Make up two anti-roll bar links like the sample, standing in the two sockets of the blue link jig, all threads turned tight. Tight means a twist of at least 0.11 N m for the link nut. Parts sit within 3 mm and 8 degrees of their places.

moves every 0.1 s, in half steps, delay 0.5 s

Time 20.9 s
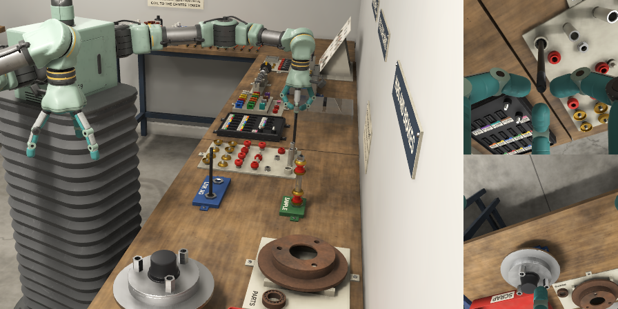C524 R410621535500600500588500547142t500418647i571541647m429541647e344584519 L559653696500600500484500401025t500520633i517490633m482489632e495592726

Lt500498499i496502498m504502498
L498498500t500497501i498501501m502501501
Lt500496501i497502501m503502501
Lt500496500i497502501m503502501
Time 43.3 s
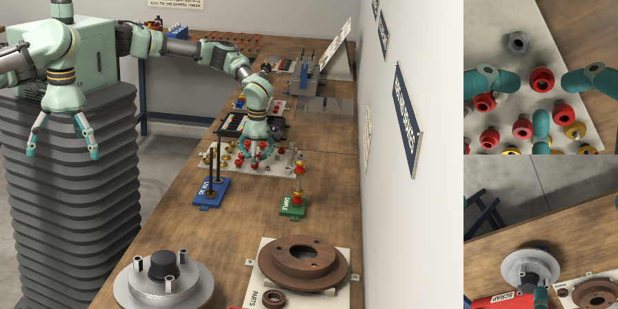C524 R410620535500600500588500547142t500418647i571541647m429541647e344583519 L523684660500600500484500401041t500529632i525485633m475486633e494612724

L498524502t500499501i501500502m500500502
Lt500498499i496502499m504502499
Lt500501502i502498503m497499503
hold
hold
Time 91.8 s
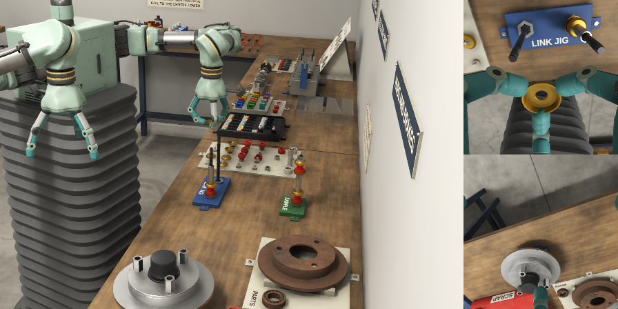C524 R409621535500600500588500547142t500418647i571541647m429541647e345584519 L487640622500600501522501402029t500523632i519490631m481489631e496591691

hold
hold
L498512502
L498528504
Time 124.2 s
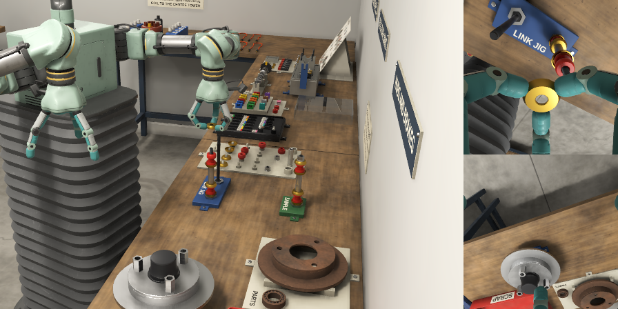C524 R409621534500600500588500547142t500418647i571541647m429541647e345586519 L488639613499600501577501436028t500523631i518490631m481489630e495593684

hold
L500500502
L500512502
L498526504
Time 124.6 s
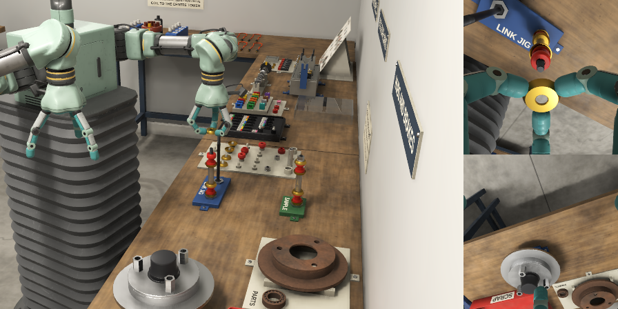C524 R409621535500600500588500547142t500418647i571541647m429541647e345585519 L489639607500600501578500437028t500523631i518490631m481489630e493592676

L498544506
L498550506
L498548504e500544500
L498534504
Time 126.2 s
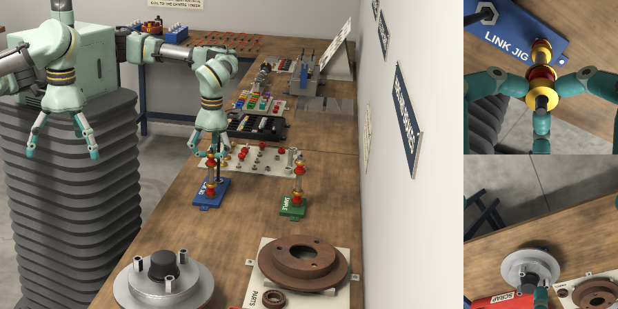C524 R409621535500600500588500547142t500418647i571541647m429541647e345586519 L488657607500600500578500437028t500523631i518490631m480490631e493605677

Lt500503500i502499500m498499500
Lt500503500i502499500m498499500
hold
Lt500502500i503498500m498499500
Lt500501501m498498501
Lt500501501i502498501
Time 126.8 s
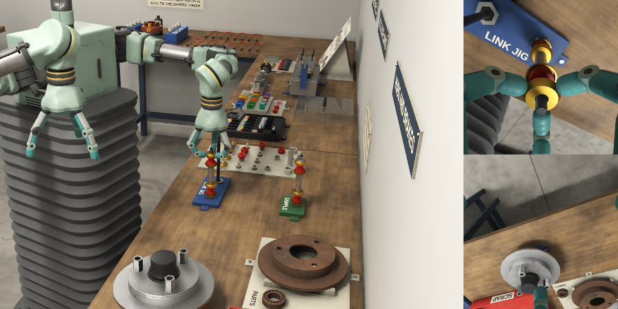C524 R409621535500600500588500547142t500418647i571541647m429541647e345586519 L488657607500600500578500437032t500525631i520489631m479489631e493605677

hold
L500496504i501499501
L500492504
L500478504
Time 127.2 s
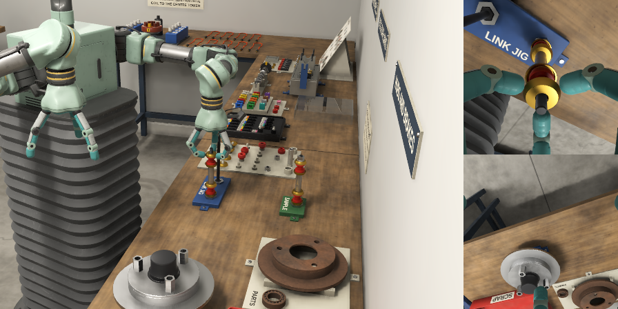C524 R409621535500600500588500547142t500418647i571541647m429541647e345586519 L488657607500600500578500437038t500528631i523487631m477488631e493605677

L500458504500498500500
L504422508500496500500
L511396519500494500500
L539412548498494500500
L566458582500492500500
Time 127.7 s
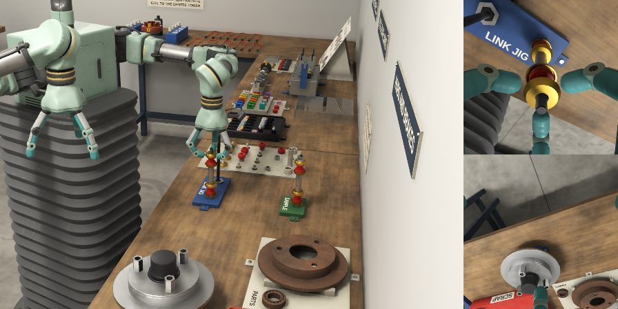C524 R409621535500600500588500547142t500418647i571541647m429541647e345586519 L489656607500600500578500437041t500529632i524486632m475486632e493605677

L586518605e521520597
L590554609500494500500
L588576607500494500500
L587582603500494500500
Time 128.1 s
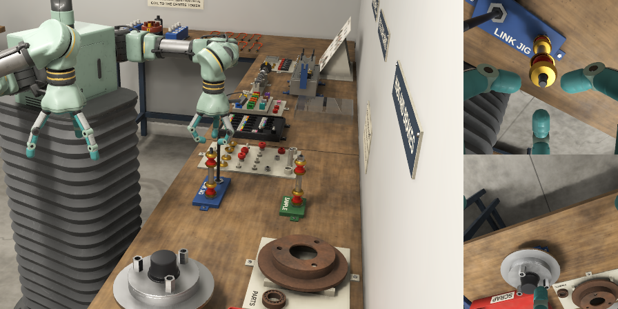C524 R409621535500600500588500547142t500418647i571541647m429541647e345586519 L490643608500600500579500439041t500529632i525486633m475486632e493597677

L583584603500494500500
L583582601500494500500
L583584603500494498500
L583584601500494498500
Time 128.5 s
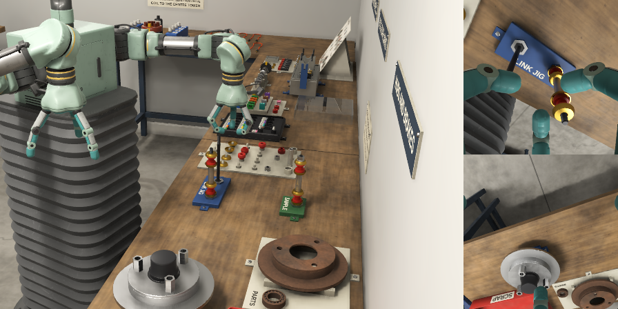C524 R410620535500600500588500547142t500418647i571541647m429541647e345585519 L504646625500600500582500442041t500529632i525486633m475486632e496596692

L573590590500494498500
L560592573
L538582546
L519564525
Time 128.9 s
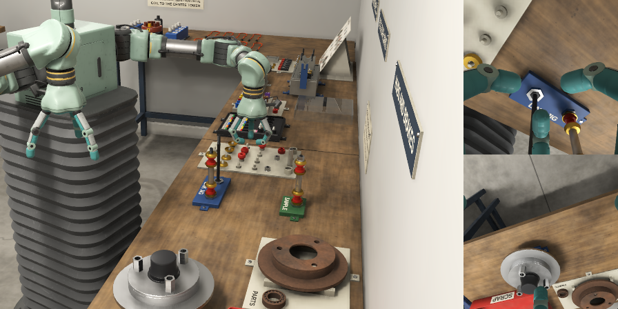C524 R409621535500600500588500547142t500418647i571541647m429541647e345586519 L519661642499600500584501445041t500529632i525486633m475486632e497605708

L506536508
hold
hold
hold
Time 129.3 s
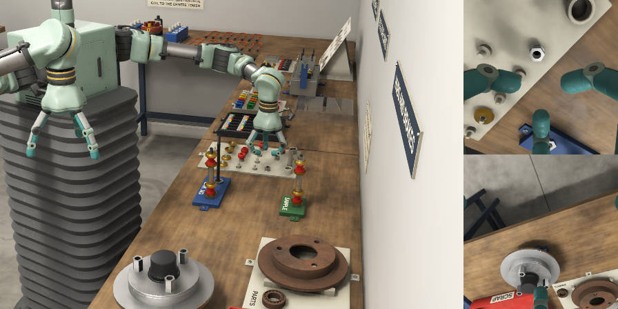C524 R410620535500600500588500547142t500418647i571541647m429541647e345586519 L532677657500600500585500448041t500529632i525486633m475486632e495613717

hold
hold
L498496500
hold
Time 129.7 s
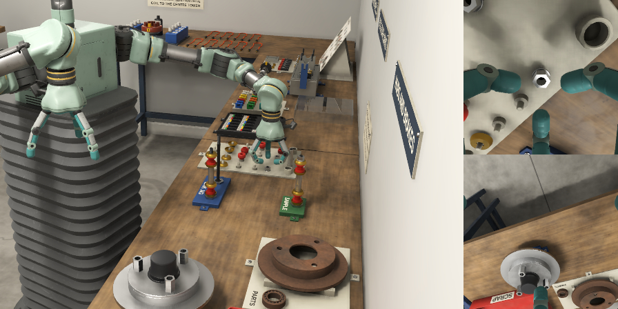C524 R409621535500600500588500547142t500418647i571541647m429541647e345586519 L534684659500600500585500448041t500529632i525486633m475486632e495617717

hold
L496512502500496500500t500495500i496502500m504502500
L496528502500492500500
L496542502t500495500i496503500m504502500
L498540502t500501500i499501499m501501499
L498526502t500497498i493504496m507504496
Lt500501499i498501499m502501499
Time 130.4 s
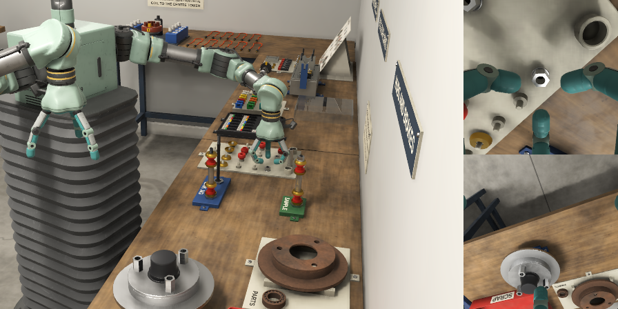C524 R410621535500600500588500547142t500418647i571541647m429541647e345586519 L534684658500600500585500448041t500529632i525486633m475486632e495617717

Lt500495498i492504497m507504497
Lt500499502i502499503m498499503
Lt500497499i497502499m503502499
Lt500499502i499501503m501500503
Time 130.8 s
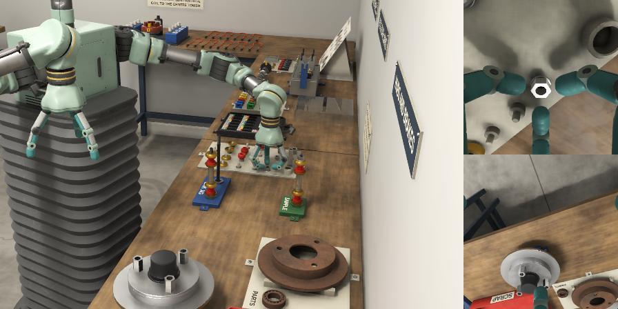C524 R409621535500600500588500547142t500418647i571541647m429541647e345586519 L534689658500600500587500451032t500523632i521488633m479488632e494621716

Lt500496501i497502501m503501501
Li497501502m503501502
Lt500495500i496502500m504502500
Lt500496500i496502500m504503500
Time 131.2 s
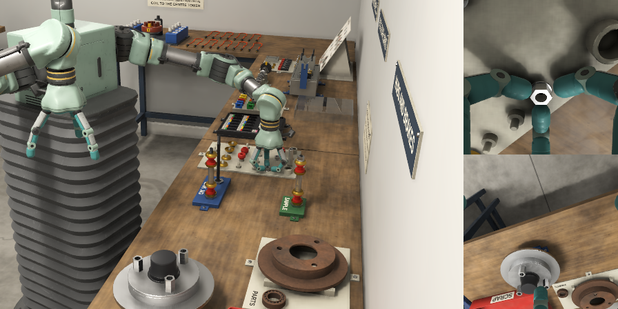C524 R409621535500600500588500547142t500418647i571541647m429541647e345586519 L534691658500600500587500451022t500521631i515491630m484491630e494621716

Lt500501500i499501500m500501500
Lt500497497i495503496m505503496
Lt500494495i490506492m510505492
Lt500490494i487507490m513507490
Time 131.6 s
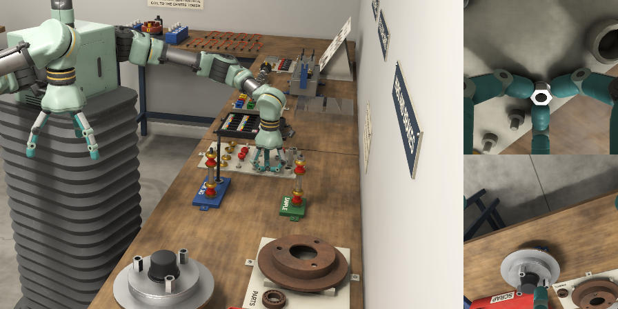C524 R410621535500600500588500547142t500418647i571541647m429541647e345586519 L534691658500600500587500451018t500518633i514492633m486492632e494621716

Lt500492495
hold
Lt500492496
Li487507490
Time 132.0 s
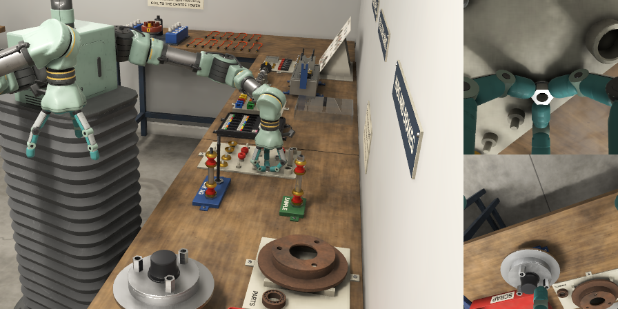C524 R409621535500600500588500547142t500418647i571541647m429541647e345586519 L534691658500600500587500451015t500517633i513493634m487493633e494621716

hold
L498496502
L498484502
L498468502500496500500
L496450498500482500500
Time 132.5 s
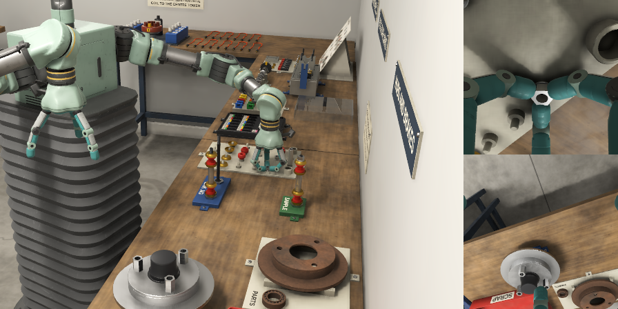C524 R409621535500600500588500547142t500418647i571541647m429541647e345586519 L534691658500600500587500451014t500516631i512493633m487493632e494621716

L492442496500464502500
L485434485498446500500
L475434475500436500500
L464430460500432500500e505488478
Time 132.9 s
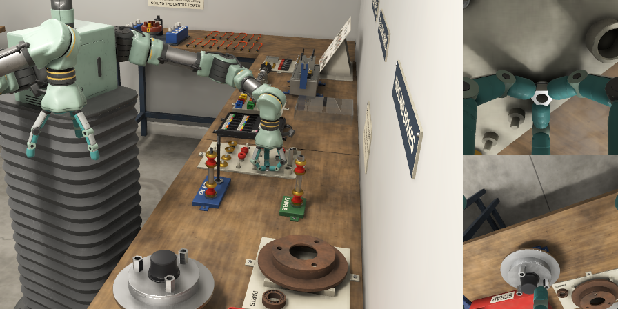C524 R410621535500600500588500547142t500418647i571541647m429541647e345586519 L534690658500600500587500451014t500515632i512493633m487493632e494621716

L457432452500430502500
L453436449500430500500
L453438447500428500500
L453440447500428500500t500493496m513506490
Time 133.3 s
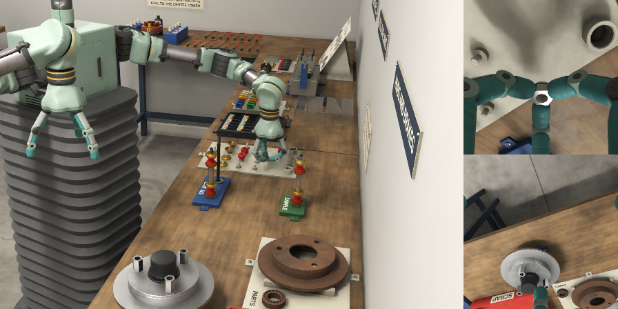C524 R410620535500600500588500547142t500418647i571541647m429541647e345586519 L532680657500600500596500471014t500515632i512493633m487493632e495617717

L453440449500428502500
L453442449500428502500
L455440449500428500500e505472450
L455442449500428500500e505464452
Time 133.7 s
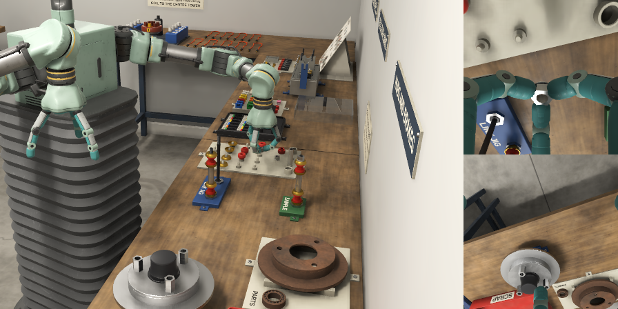C524 R410621535500600500588500547142t500418647i571541647m429541647e345586519 L525669648500600500599500513014t500515632i512493633m487493632e496615714

L455442449500430500500e502460454
L453444449500428502500e501462450
L453446449500428502500e499464444
L451454447500428500500e497468444
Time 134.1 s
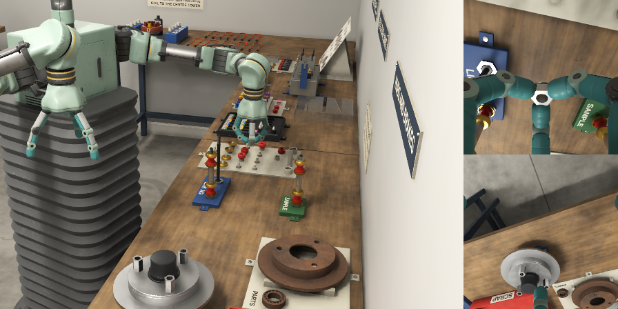C524 R409621535500600500588500547142t500418647i571541647m429541647e345586519 L517659639500600500584500554014t500515632i512493633m487493632e496612707

L449464445500428500500e495476444
L447472443500428500500e489484437
L445478441498428500500i487507489m514505490e489492435
L445488439498428500500e488500433
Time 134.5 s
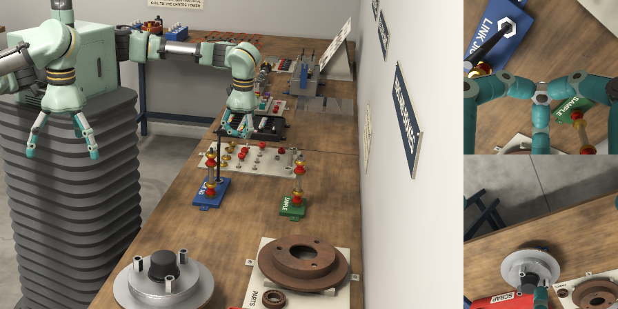C524 R409620535500600500588500547142t500418647i571541647m429541647e345586519 L509649630500600500554500584014t500515632i512493633m487493632e497606699

L443498439498430500500e484514433
L449502445500436502500
L456498454500448502500
L473498473500468500500
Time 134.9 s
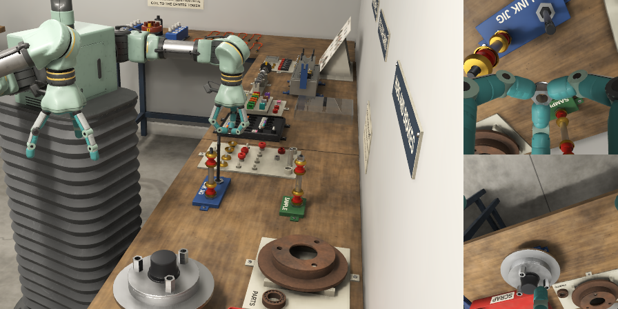C524 R409621535500600500588500547142t500418647i571541647m429541647e345586519 L500643620500600501513499599014t500515632i512493633m487493632e496601690

hold
hold
L500498506498500500500
hold
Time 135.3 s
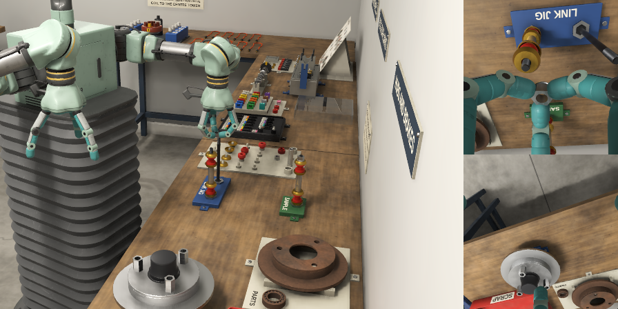C524 R409620535500600500588500547142t500418647i571541647m429541647e345586519 L491643609500600500472500596014t500515632i512493633m487493632e494602678

hold
L498506500500484500500
L498516500500470500500
L498526500500460500500
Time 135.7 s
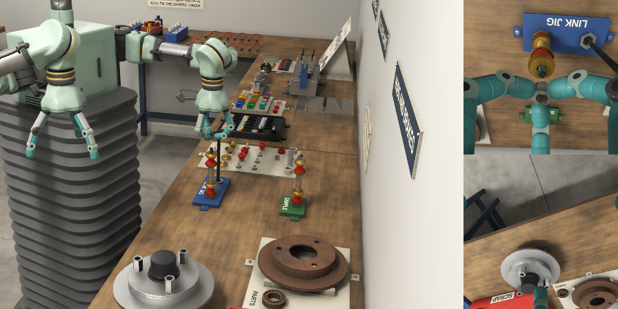C524 R409621535500600500588500547142t500418647i571541647m429541647e345586519 L489643606500600500463500593014t500515632i512493633m487493632e492603674

L500528502500464500500
L500526502500476500500
L500522504t500494497i486507488
L500520504
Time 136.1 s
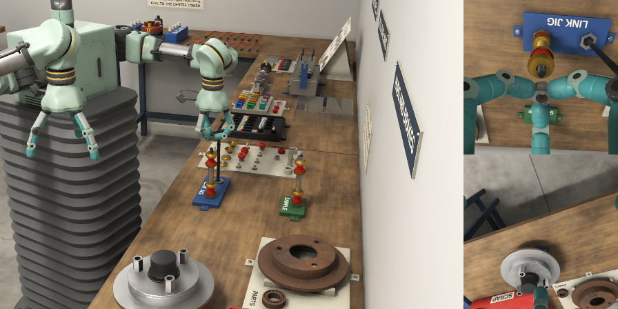C524 R409621535500600500588500547142t500418647i571541647m429541647e345586519 L489644606500600500459500591014t500515632i512493633m487493632e492603675

L498518504
L498512502
L498506502500504500500
L498500502500524500500
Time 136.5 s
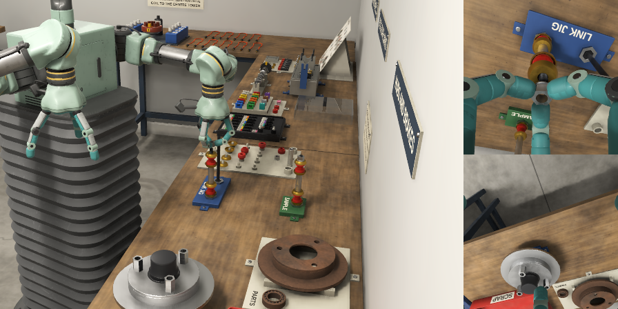C524 R409621535500600500588500547142t500418647i571541647m429541647e345586519 L489648606500600500443500582014t500515632i512493633m487493632e492608674

L498498504500550500500
L498496504500588500500i487506490e502484500
L496496504500618500500
L496496502500638500500
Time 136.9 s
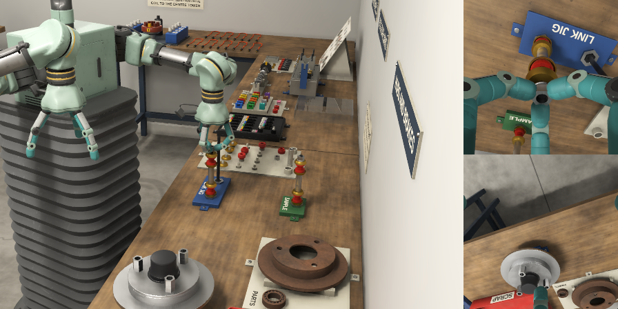C524 R409621535500600500588500547142t500418647i571541647m429541647e345586519 L489652606500600500442500581012t500515632i511493632m488493632e491611674

L496496502498642500500
L496496504498644500500
L496496506498644500500
L496496506500644500500
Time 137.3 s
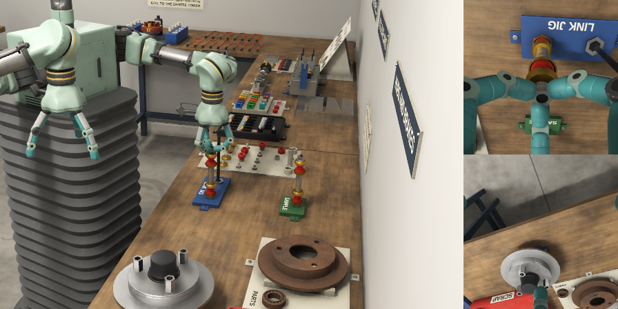C524 R409621535500600500588500547142t500418647i571541647m429541647e345586519 L489652606500600500472500596012t500515632i511493632m488493632e492610675

L498496506500644500500
L498496506500644500500
L500496508498644500500e502476506
L498496508498644500500
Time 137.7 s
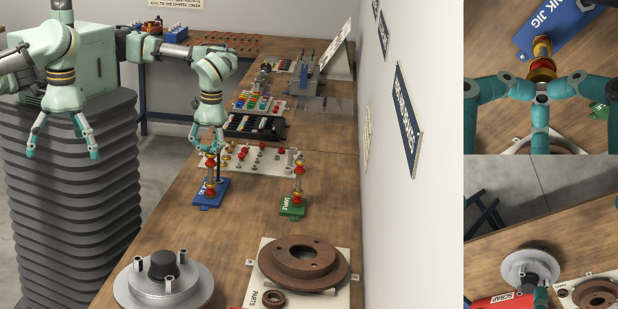C524 R409621535500600500588500547142t500418647i571541647m429541647e345586519 L488653606500600500545500589012t500515632i511493632m488493632e493604676

L500496506500642500500
L500496506500644500500
L502496506500644500500
L502496504498644500500
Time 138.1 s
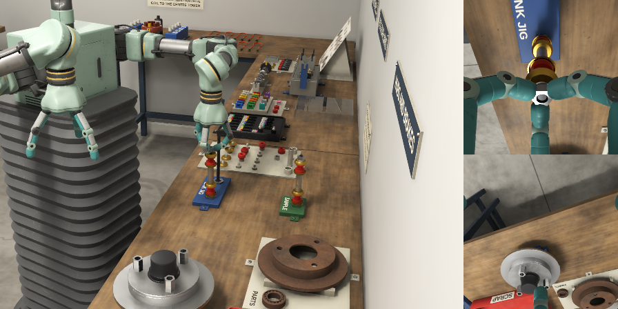C524 R409621535500600500588500547142t500418647i571541647m429541647e345586519 L488653606500600500597500523012t500515632i511493632m488493632e493598677

L502496504498644500500
L502496504498644500500
L502496504500644500500e494482492
L502496502500644500500
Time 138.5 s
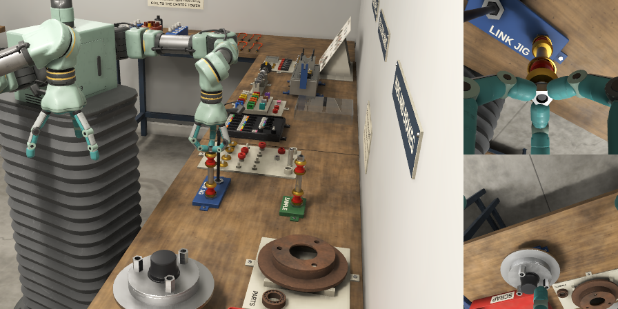C524 R409621535500600500588500547142t500418647i571541647m429541647e345585519 L488653607500600500581500441012t500515632i511493632m489493632e493593677

L502496500500644500500
L502496500498644500500i488506491
L500496500498644500500
L500496500498644500500
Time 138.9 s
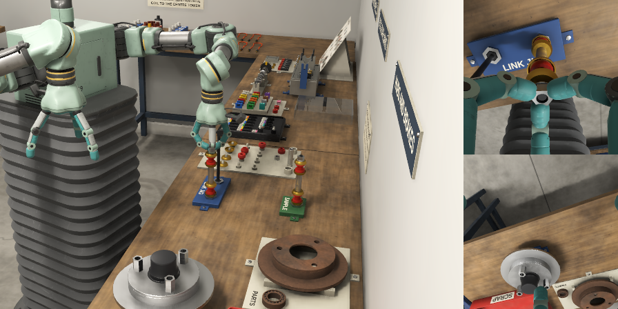C524 R409621535500600500588500547142t500418647i571541647m429541647e345585519 L488653607500600500497500400012t500515632i511493632m489493632e493588678

L498496500500644498500
L500496500500644498500
L498496500500644500500
L498496500500644500500
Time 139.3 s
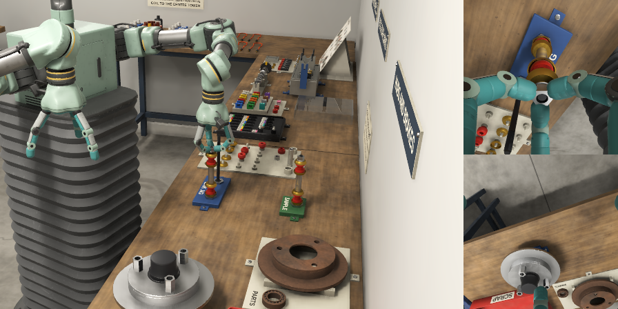C524 R409621535500600500588500547142t500418647i571541647m429541647e345586519 L489653607499600500422500438012t500515632i511493632m489493632e492584677

L496496500500636500500
L496496502498596500500
hold
L498496504500514500500
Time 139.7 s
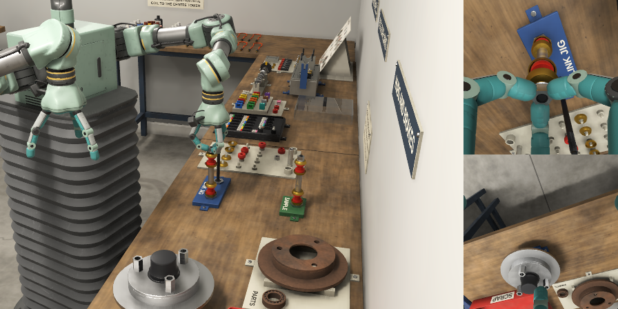C524 R409621535500600500588500547142t500418647i571541647m429541647e345586519 L489653607500600500400500509012t500515632i511493632m489493632e491581676

hold
L500496502500500500500
hold
Lt500495498i491505494m509505494
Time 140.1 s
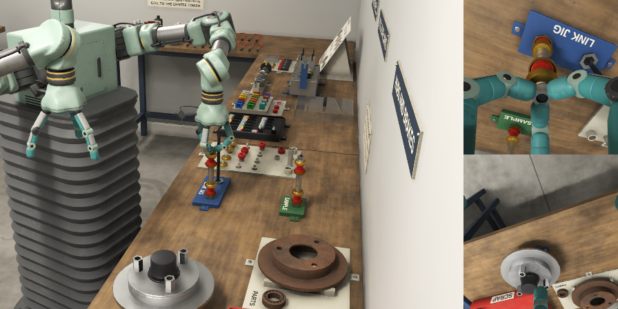C524 R409621535500600500588500547142t500418647i571541647m429541647e345586519 L489653606500600500439500580012t500515632i511493632m489493632e490578675

L498496506500494500500t500498499i497502498m503502498
L496496508500488500500t500501500i501500500m499500500
L496496508500476500500t500502500i502499500m498499500
L498498504500464500500t500503500i502498500m497498500
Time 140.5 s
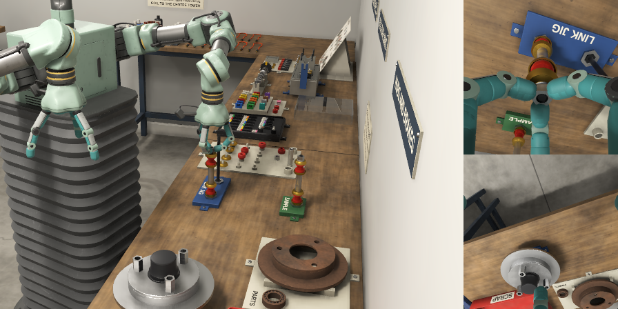C524 R409621535500600500588500547142t500418647i571541647m429541647e345586519 L489653606500600500442500581012t500515632i511493632m489493632e490578675

L500498504500440500500e504518500
L500498504500416500500
L500498504500388500500i502499500m499499500
L500498504500370500500i502499500m499500500
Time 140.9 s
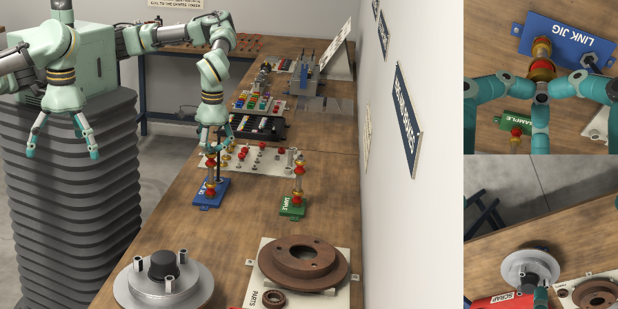C524 R409621535500600500588500547142t500418647i571541647m429541647e345586519 L489653606500600500439500579014t500516632i512493632m488492632e490578676

L498498504500358500500i502499500m499500500
L498498504500356500500
L498498504500354500500
L500498504500354500500m499500500
